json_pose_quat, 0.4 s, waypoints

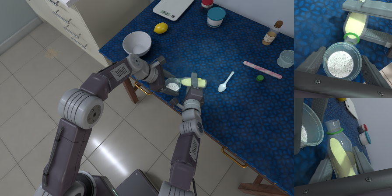R 698 231 55, 72 62 -31, 38 2 92, 42. L 628 276 34, 50 -35 -79, -57 -82 1, 76. Camera 347 2 774, 18 38 -91, 75 -65 -12
{"right": {"position": [0.698, 0.231, 0.055], "rotation": [0.178, 0.422, 0.690, 0.560], "gripper": 0.042}, "left": {"position": [0.628, 0.276, 0.034], "rotation": [0.100, 0.903, -0.283, 0.308], "gripper": 0.076}}

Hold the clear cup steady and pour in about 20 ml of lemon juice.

{"right": {"position": [0.697, 0.232, 0.055], "rotation": [0.180, 0.422, 0.690, 0.560], "gripper": 0.040}, "left": {"position": [0.629, 0.276, 0.033], "gripper": 0.075}}
